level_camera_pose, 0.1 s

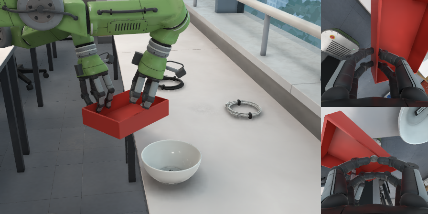R -61 418 929, -36 93 -4, 8 -1 -100, 13, tips 18 -16 131, 18 14 131, -18 6 127, -18 -6 127. L -169 457 999, 23 95 -21, 73 -31 -61, 0, tips 18 6 146, 18 -8 145, -18 -8 145, -18 6 146. Camera 565, 0 42 91, 100 -1 0
R485604482464593496508499400013t500500500i500500500m500500500r500500500 L458614500523595479573469439000t500500500i500500500m500500500r500500500

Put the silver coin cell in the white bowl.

R491606470464593497508500400000t500509495i500487492m500495497r500505497 L458614500524595479573468439000t500474484i500534478m500534478r500462470
